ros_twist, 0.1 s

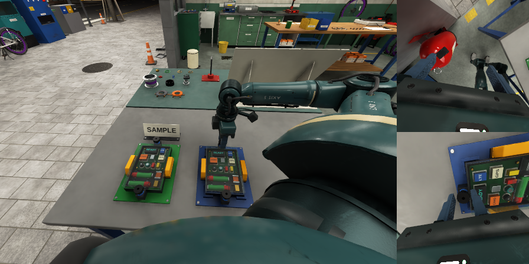R 349 -354 57, 0 0 -100, -82 57 0, 34. L 421 416 237, 0 0 -100, 0 -100 0, 110. Base. Head -37 44. Camera 95 -49 480, 58 -43 -69, -60 -80 0

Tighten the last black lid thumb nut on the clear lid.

right_twist: {linear: {x: -0.006, y: 0.002, z: 0.080}, angular: {x: 0.00, y: 0.00, z: 0.00}}
right_gripper: {position: 0.034}
left_twist: {linear: {x: 0.000, y: 0.000, z: 0.000}, angular: {x: 0.00, y: 0.00, z: 0.00}}
left_gripper: {position: 0.110}
cmd_vel: {linear: {x: 0.000, y: 0.000}, angular: {z: 0.00}}
head: {pan: 0.00, tilt: 0.00}
